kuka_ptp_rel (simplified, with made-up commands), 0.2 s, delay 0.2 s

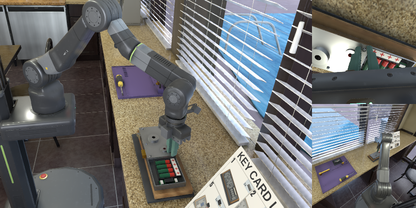R joints 40 56 55 0 68 115, 512 -468 937, 0 1 -100, 42 -91 0, 12. Torso joints 481. Base. Camera 261 -1140 1544, 23 83 -51, 97 -24 5

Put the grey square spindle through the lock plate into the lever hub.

PTP_REL {A1 0.00, A2 -0.07, A3 -0.02, A4 0.00, A5 0.10, A6 0.00}
